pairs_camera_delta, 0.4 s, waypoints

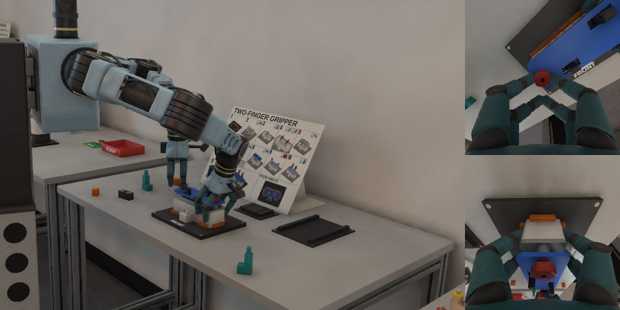R -58 158 1619, -26 84 47, -74 14 -66, 52, tips 19 -33 131, 19 35 131, -19 35 131, -19 -33 131. L -164 83 1700, -4 97 25, 5 25 -97, 19, tips 19 17 129, 19 -17 130, -19 -5 126, -19 5 126. Base. Camera 1422, 4 -97 -25

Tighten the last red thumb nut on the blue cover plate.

R: position x=+0 y=+0 z=+0 rotation rx=+0.1 ry=+0.1 rz=-0.1 grip=-15 thumb thumb_x=+0 thumb_y=+19 thumb_z=-4 index index_x=+0 index_y=-31 index_z=-9 middle middle_x=+0 middle_y=-31 middle_z=-9 ring ring_x=+0 ring_y=+29 ring_z=-9 | L: position x=+9 y=-4 z=+16 rotation rx=-2.6 ry=+58.9 rz=+15.0 grip=-15 thumb thumb_x=+0 thumb_y=-25 thumb_z=-12 index index_x=+0 index_y=+38 index_z=-24 middle middle_x=+0 middle_y=+25 middle_z=-18 ring ring_x=+0 ring_y=-26 ring_z=-18 | base forward=+0 left=+0 turn_left=+0.0
